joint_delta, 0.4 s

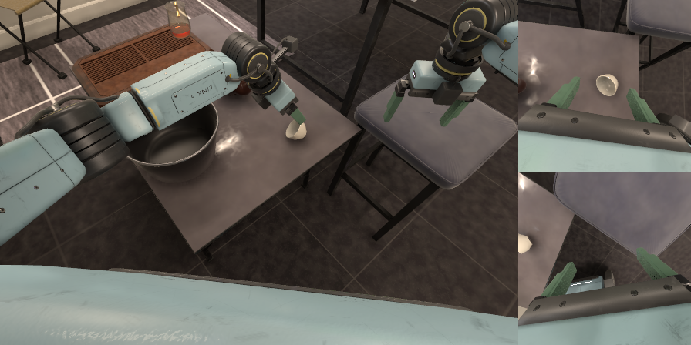R joints 66 40 -67 76 -109 92 -148, 533 -289 154, 0 0 -100, 0 -100 0, 110. L joints 56 11 -63 67 -124 60 -8, 583 -16 110, 33 -44 -84, -81 -59 0, 86. Torso joints 11. Camera 90 7 579, 53 6 -85, 10 -99 0

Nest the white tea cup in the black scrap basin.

L481460516351649418164500
